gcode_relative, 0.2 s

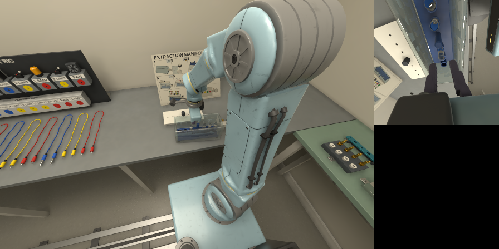R 406 30 137, 1 0 -100, -99 15 -1, 24. Base. Head -15 52. Camera 12 165 608, 60 -16 -79, -26 -97 0

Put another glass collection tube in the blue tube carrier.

G91 G1 X2.6 Y-32.7 Z26.3 A0.0 B0.0 C0.5 S23.7
